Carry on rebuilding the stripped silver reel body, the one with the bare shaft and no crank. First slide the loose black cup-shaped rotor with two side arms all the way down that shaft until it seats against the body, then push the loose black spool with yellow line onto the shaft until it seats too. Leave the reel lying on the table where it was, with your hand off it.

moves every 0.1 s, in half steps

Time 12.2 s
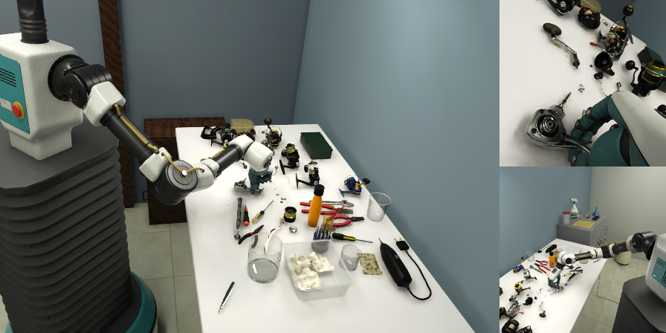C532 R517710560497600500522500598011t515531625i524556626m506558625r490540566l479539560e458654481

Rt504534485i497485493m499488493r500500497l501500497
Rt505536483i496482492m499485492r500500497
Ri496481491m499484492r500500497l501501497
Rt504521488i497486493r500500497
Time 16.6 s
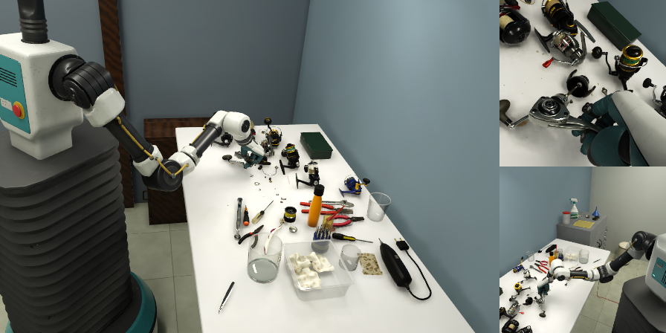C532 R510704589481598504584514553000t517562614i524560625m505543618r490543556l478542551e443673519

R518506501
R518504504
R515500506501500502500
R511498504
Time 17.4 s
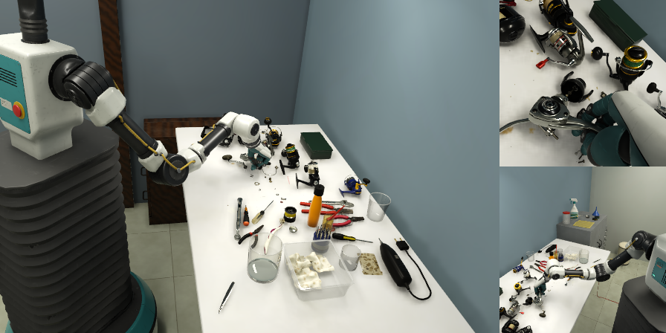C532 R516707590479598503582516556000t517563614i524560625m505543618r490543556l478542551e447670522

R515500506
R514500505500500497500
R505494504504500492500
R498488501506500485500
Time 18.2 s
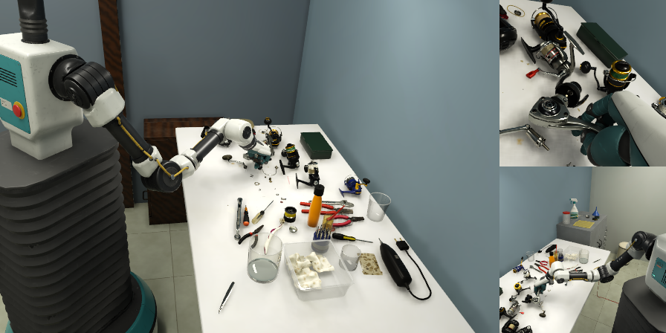C532 R519705591501599511583493556000t517563614i524560625m505543618r490543556l478542551e442674517

R479478486512504466500
R462476469507508472500
R437478449503512480500
R422482436500516487500
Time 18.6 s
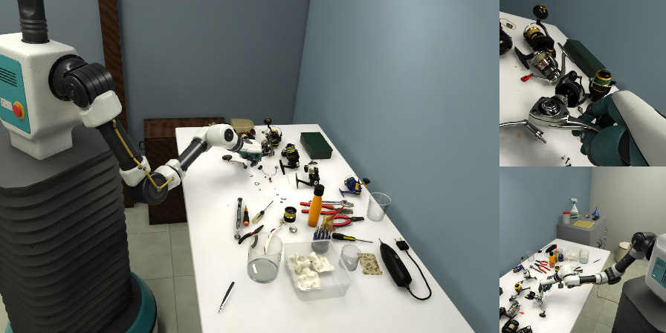C532 R513701586521596515582474551000t517563614i524560625m505543618r490543556l478542551e432679507

R415490429500518493500
R417492429499518496500
R415500429499520498500t507518484i497492497
R416504430497520500500t507520483i497493497
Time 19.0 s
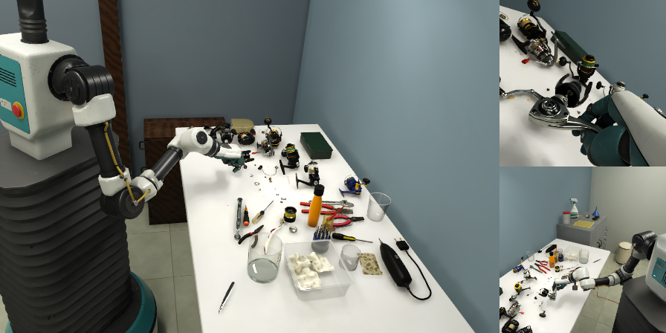C532 R499700574527595513585470543000t517563614i524560625m505543618r490543556l478542551e416682494

R415516433496520501500
R421522437494520502500t507521482
R432524449495518504500
R451518464497514502500t508520482
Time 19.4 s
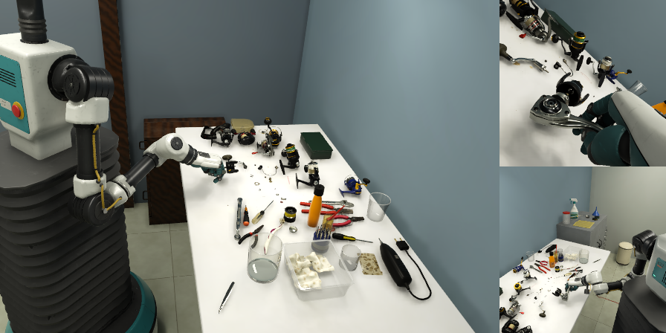C532 R481704559528596506591472530000t516565613i524562624m505544618r490543556l478542551e397683488

R474510482
hold
R498498501498500501500
hold
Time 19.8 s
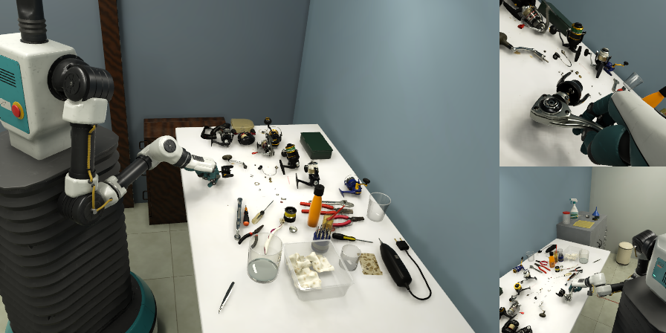C532 R478705557527596504592472527000t517565613i524562624m505544619r490543556l478542551e392682488

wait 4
R500498503
hold
R500498503
hold
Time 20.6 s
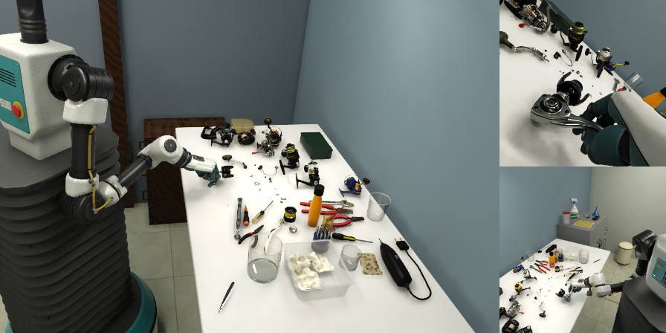C532 R478706557527596503592473527000t517565613i524562625m505544619r490543556l478542551e392682488

hold
hold
R499504498498500511500
R498510497494500522500
R500510500494500529500
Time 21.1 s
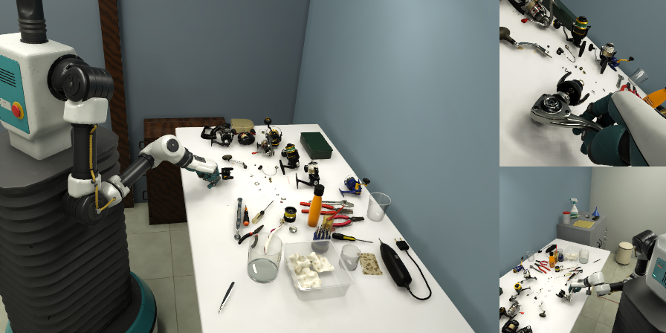C532 R478707556520598502594480528000t517565612i524562625m505544619r490543556l478542551e396682488

R501508502497500532500
R501506502499500526500
R501502502499500516500
R501500502500500507500
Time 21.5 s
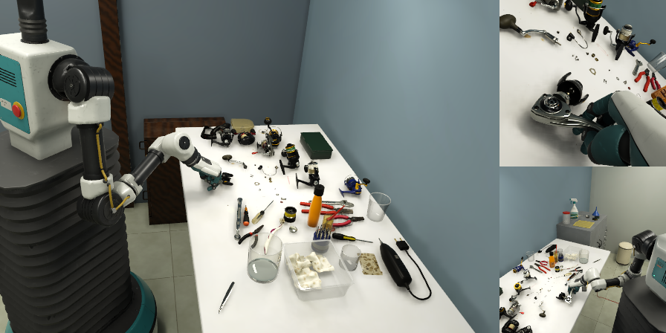C532 R478709556503600500596497528000t517565612i524563625m505544619r490543556l478542551e406682487

R506498501
R507498502
R507500502
R504500502
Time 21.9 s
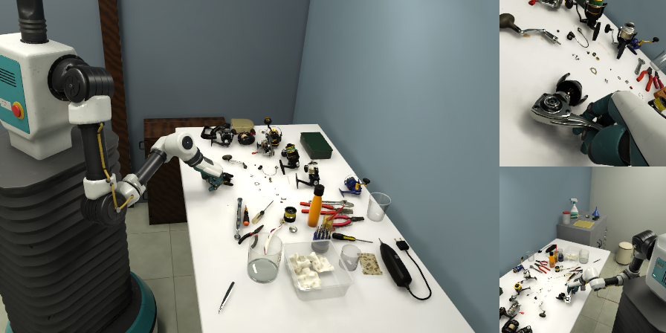C532 R479710557502600501596498528000t517565612i524563625m505544619r490543556l478542551e408682487

R503500500
R503498500
R506498501
R508498501500500503500
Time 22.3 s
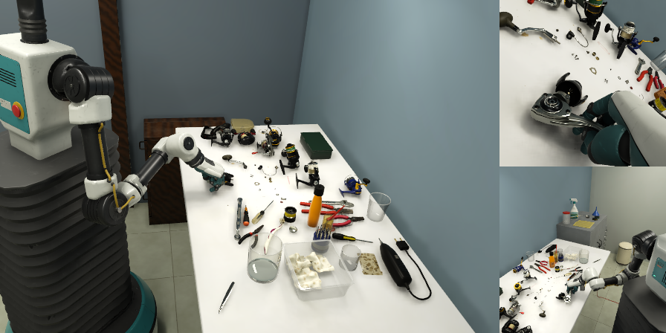C532 R480710557502600501596498528000t517565612i524563625m505544619r490543556l478542551e409681486

R510496503
R511494502500500500500
R510492500500500497500
R508494501501500494500
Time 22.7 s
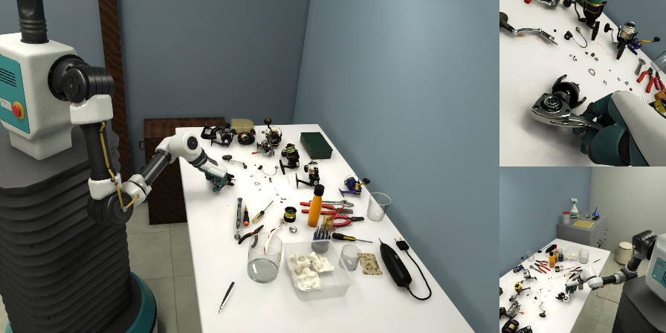C532 R482710557501600500596499528000t517565612i524563625m505544619r490543556l478542551e413681486

R507496502
R504498502500500497500
R506496501
R504498502
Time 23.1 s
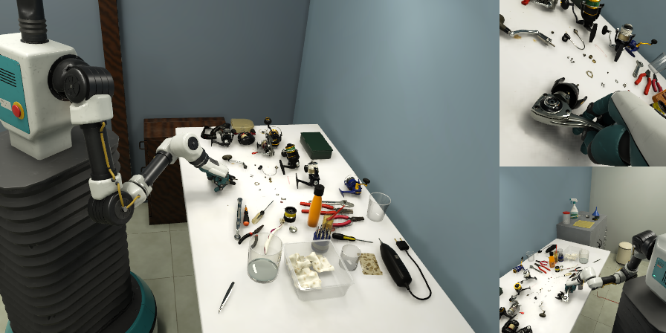C532 R484710557503600500596497528000t517565612i524563625m505544619r490543556l478542551e413681485

R504498502
R503500500
R503498500
R503498500
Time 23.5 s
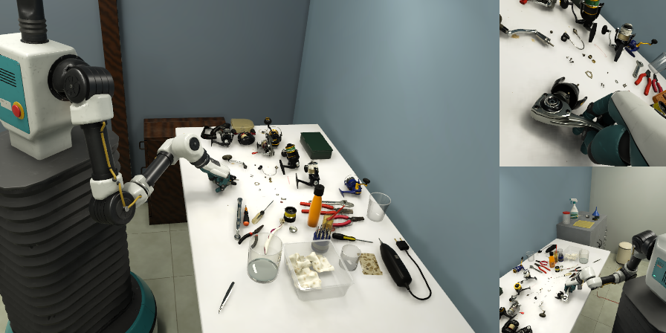C532 R485710557503600500596497528000t517565612i524563625m505544619r490543556l478542551e414680485

R504498502500500503500
R504498502501500504500
R504496502500500507500
R503496500500500510500
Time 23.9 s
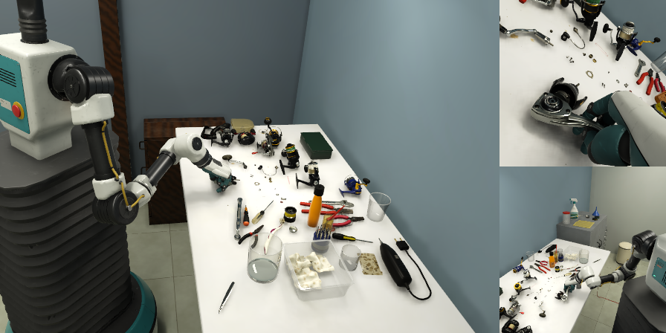C532 R486711557500600500596500528000t517566612i524563625m505544619r490543556l478542551e417680485

R506492501500500513500
R508492501500500513500t508520481
R511492502500500513500
R511494502500500513500
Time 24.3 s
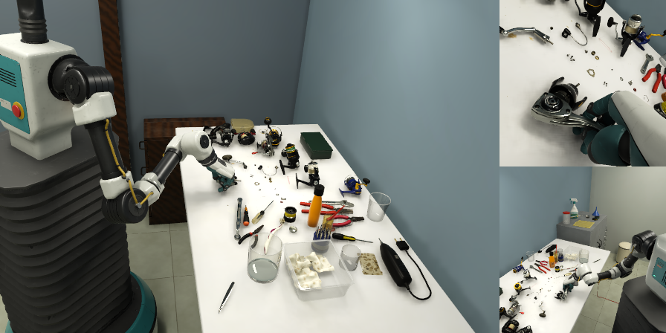C532 R487710557493600500596507528000t517566612i524563625m505544619r490543556l478542551e425677483

R511494502500500513500t508521480
R508496501
hold
R498496501
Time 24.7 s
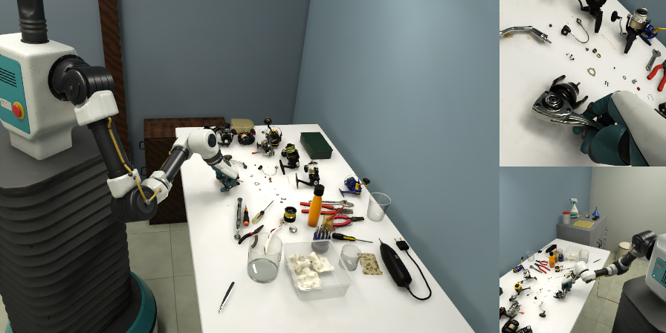C532 R489710557486599500595514528000t517567612i524564625m505545619r490543556l478542551e430675483

hold
hold
hold
R497496502499500486500
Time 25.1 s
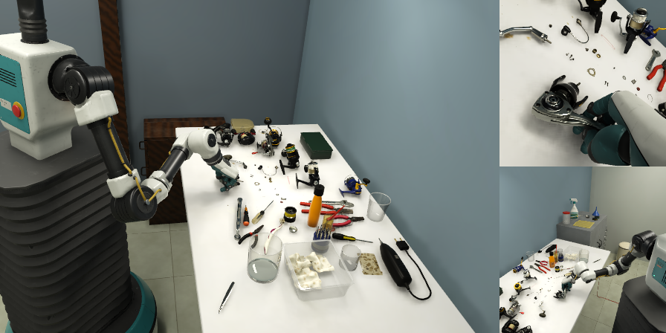C532 R489710557486599500595514528000t517567612i524564625m505544619r490543556l478542551e430675483

R496496501499500471500
R493500500497500460500
R493500500498500457500
R494504502497500460500
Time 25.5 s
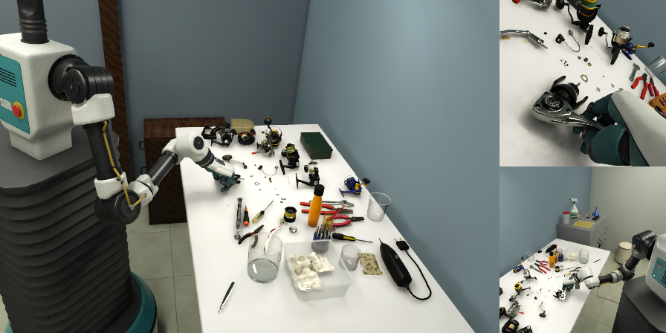C532 R489710557509600498596492528000t517567612i524564625m505544619r490543556l478542551e416681487

R496504501499500468500
R498502501498500481500
hold
R498498501t508521480
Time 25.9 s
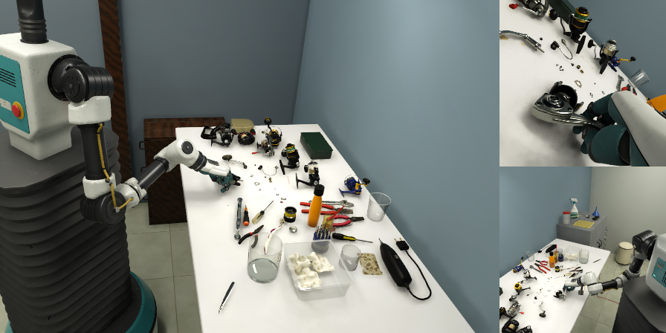C532 R489711557524597497593478528000t517567612i524564625m505544619r490543556l478542551e407682488

hold
hold
hold
Rt504511491i498494499
Rt500499500i501500500m499500500
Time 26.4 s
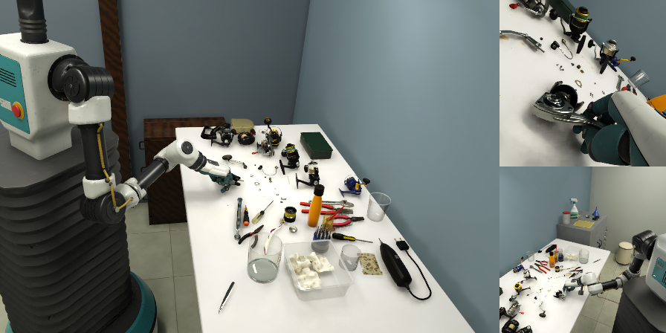C532 R489711557524597497593478528000t517568612i524565625m505545619r490543556l478542551e407682488

Rt499497499i501503500m500503500
Rt500495499i500505500m500505500
Rt499479505i501511501m499515503r500499502l500499501
Rt497459512i502521501m500530506r500496504l501497503
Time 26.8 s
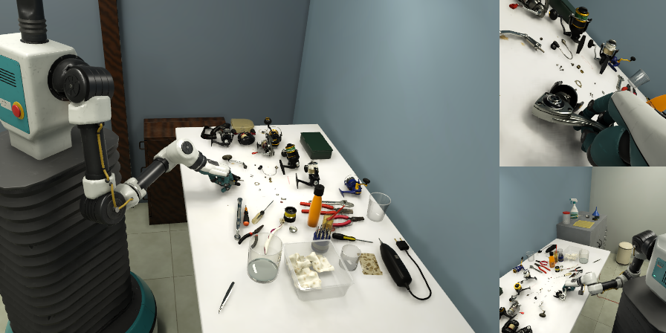C532 R489711557524597497593478528000t517565610i525569625m505546618r490543556l478542551e407682488

Rt497451512i499530500m500537506r500499505l500499504
Rt498449508i498525499m502536505r500499504l500499503
Rt500454501m502531501r500501505l500501504
Rt502458497i499507498
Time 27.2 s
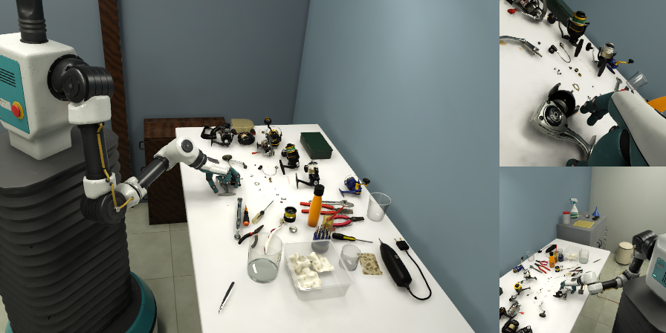C532 R490708557525597498593477528069t513515625i524602625m506595627r490541562l478540556e408682489

Rt505464493r500500502
Rt505470492r500500502l500500501
Rt507478493i500499501
Rt508487495i500499501r500499501l500499501
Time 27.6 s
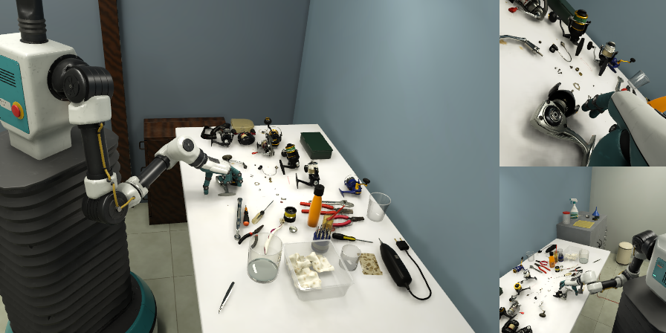C532 R490709557522597497594479529096t514482620i524605624m506604625r490541565l478540558e409682489

Rt507497499r500499501
Rt506504502
Rt503509504l501499501
Rt502511505
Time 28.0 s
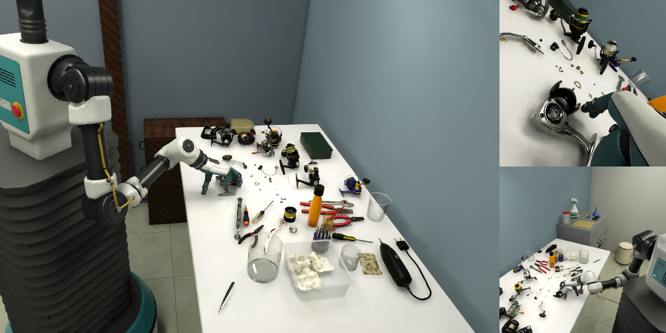C532 R489709557522597497594480529096t517479619i524603625m506604625r490540566l478539559e408682488

Rt504512505
Rt501514505
Rt501515505
Rt501516505
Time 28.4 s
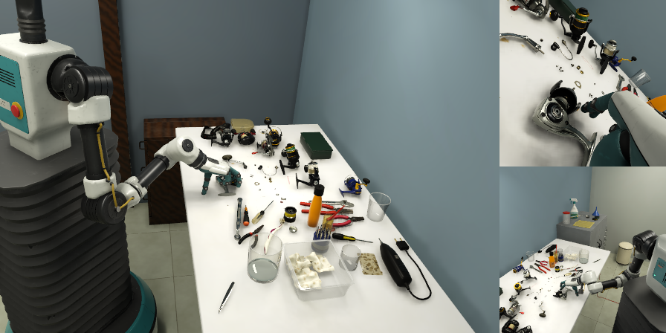C532 R489709557522598497594480528096t516481620i524603625m506604625r490540566l479539560e408682488

Rt502518505
Rt504519505
R503502500t503520505
R504488499t503517504
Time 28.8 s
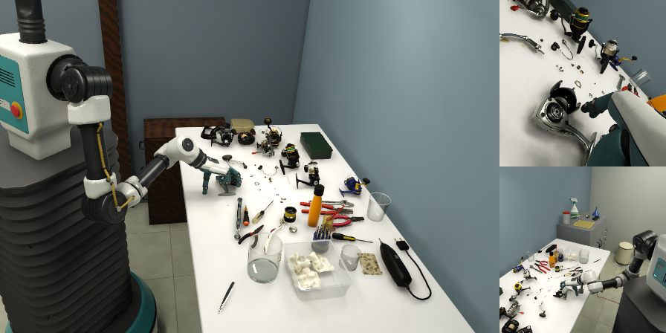C532 R489709557521598497594481528096t516485622i524603625m506604625r490540566l479539560e409682488

R505468504501502494500t502513503
R503450510502506496500t500501500
R502446523504512502500t497492499
R507456540506522508500t497491498
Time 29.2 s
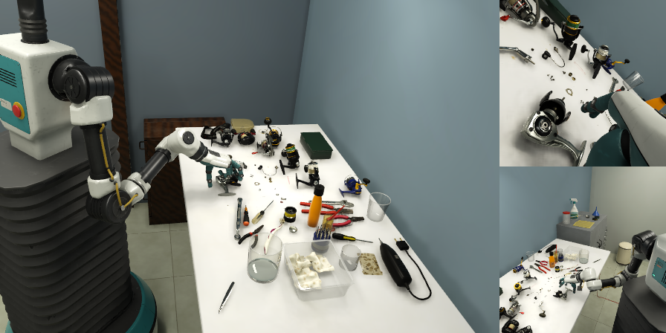C532 R490701558521598497595480524092t518496625i524603625m506604625r490540566l479539560e410683492

R512468553506530515500t497493499
R514480562508534517500
R512486556506532515500
R508492544505526514500t500499500
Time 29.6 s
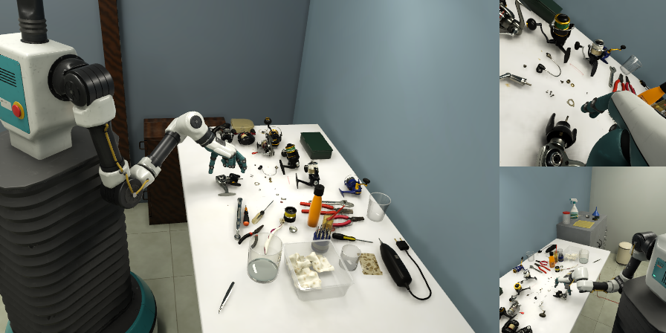C532 R492697569511599499599489503096t515490623i524603625m506604625r490540566l479539560e414685514

R505494526504518509500
R501496512
R500498503500502500500
hold
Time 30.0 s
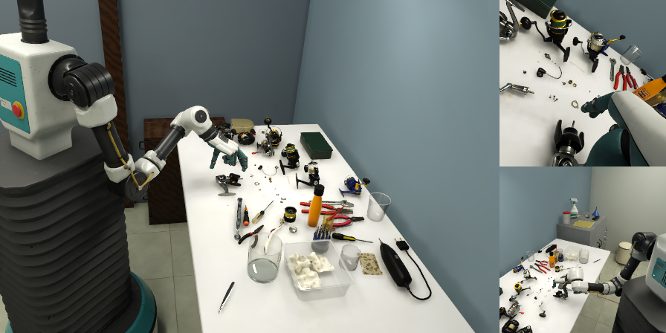C532 R493697573506600500600494494096t515489624i524603625m506604625r490540566l479539560e416684520

R497496500
R496500498500498500500
R492518493500490500500
R489538488500482500500
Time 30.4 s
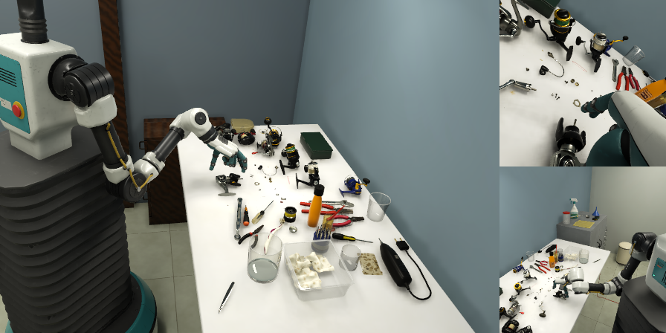C532 R493698573506600500600494497096t515489624i524603625m506604625r490540566l479539560e416684519

R492546489500484500500
R494540495
R497528500
R497518502
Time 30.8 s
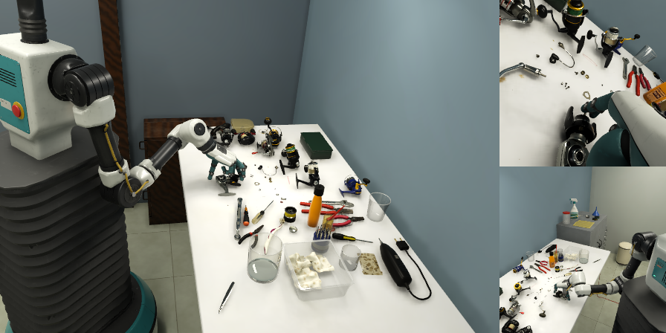C532 R492707571506600500600494504096t515490624i524603625m506604625r490540566l479539560e413685513

R498508501
hold
hold
hold
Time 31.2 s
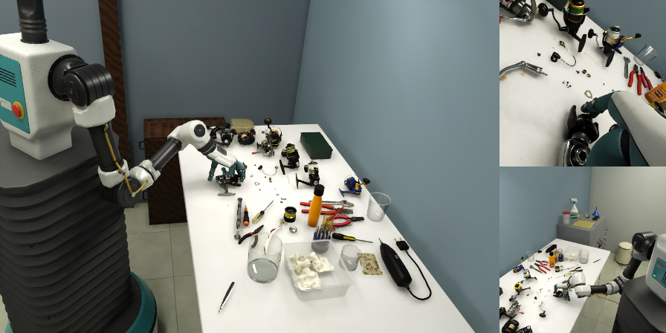C532 R492708571506600500600494504096t515490624i524603625m506604625r490540566l479539560e413685513

hold
hold
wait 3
Rt500514501i500489500m500488500
hold
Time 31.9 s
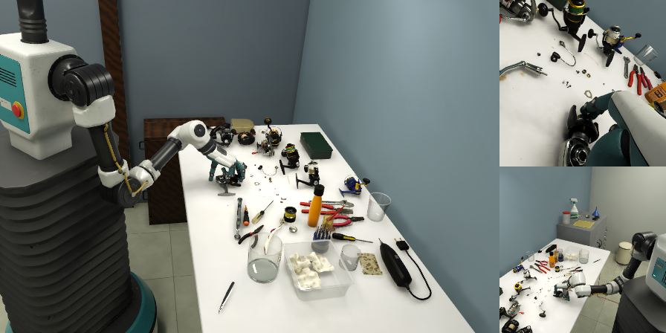C532 R492708571506600500600494504085t515497625i524596626m506597625r490540566l479539560e413685513

Rt500512500i500490499m500488500
Rt500509499i500507499m500488500
Rt500505500i500498500m500497500
Rt501519500i499489501m500493499r500500498l500501498
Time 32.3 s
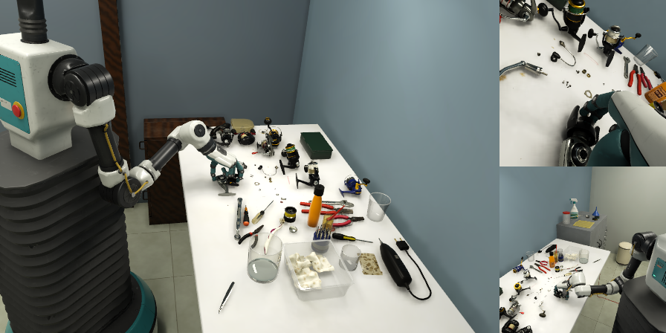C532 R492708571506600500600494504070t515506624i524594625m506589625r490540566l479539559e413685513

Rt502533496i499478500m500487498r500500497l501500497
Rt502536495i499481500m500484498l501500497
Rt502537491i499478498m500480496r500500497l501500497
Rt502538491i499477498m499480496r500500497
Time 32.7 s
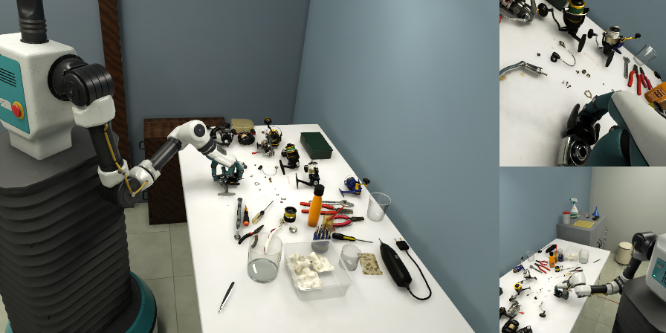C532 R492708571506600500600494504061t515511625i523588625m507586625r490540562l479539556e413685513

Rr500500497l500500498
Rr500500497l500500498
hold
Rt504538491r500501497l500501498
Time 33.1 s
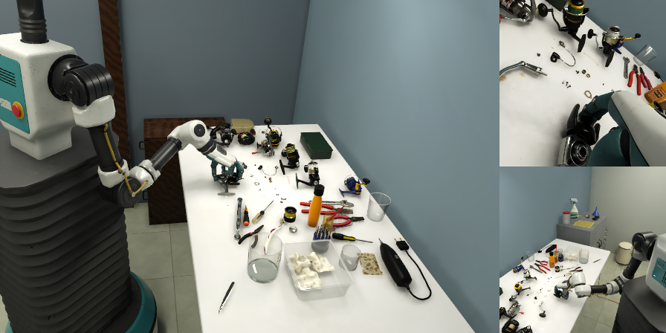C532 R492708571506600500600494504061t514511625i523588625m507585625r491540559l479539553e413685513

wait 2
Rr499501499l500501499
hold
R497498500500500497500
R497496500500500493500r500501499l500501499
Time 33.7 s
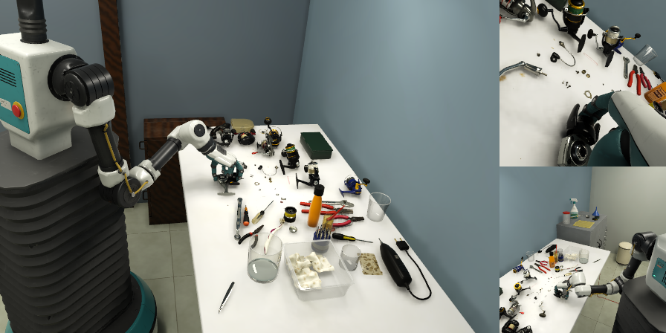C532 R492708571507600500600493504061t514511625i523588625m507585625r490541557l478541551e413685513

R496494501500500487500
R496494501500500487500
R496492501500500487500
R497494500500500490500
